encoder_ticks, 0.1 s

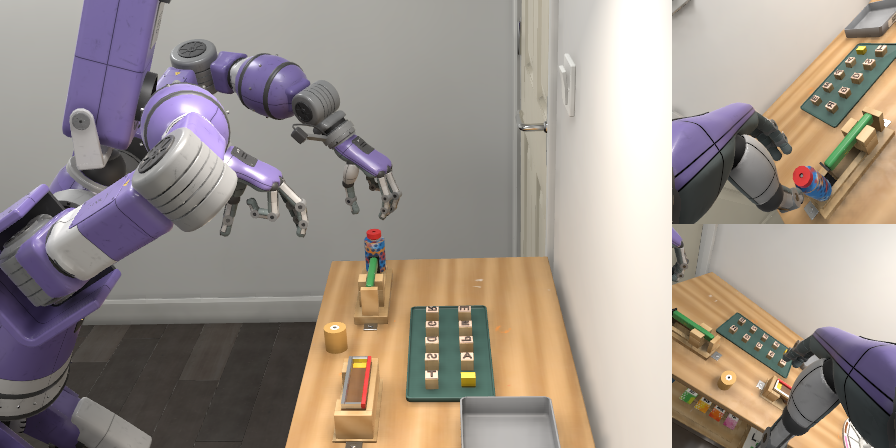R joints 154 27 -78 136 -87 100 -72, 355 -16 255, 0 0 -100, 100 0 0, 96, tips 15 -12 123, 24 105 124, 6 106 125, -10 40 66. L joints 10 111 23 118 94 -45 20, 499 293 152, -1 1 -100, -94 34 1, 43, tips 15 -17 124, 24 -75 126, 7 -75 125, -10 -40 66. Torso joints 326. Base. Camera 614 -1276 796, -11 91 -39, 99 8 -8
3801,2356,1156,3590,1053,3187,1231,96,15,-12,123,24,105,124,6,106,125,-10,40,66,2158,3313,2308,3385,3120,1540,2280,43,15,-17,124,24,-75,126,7,-75,125,-10,-40,66,326,0,0,2048

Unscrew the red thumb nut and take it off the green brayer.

3801,2356,1157,3591,1053,3187,1231,96,15,-12,123,24,106,124,5,106,125,-10,40,66,2121,3320,2303,3387,3086,1584,2300,36,15,-21,124,24,-73,125,7,-73,125,-10,-40,65,326,0,0,2048
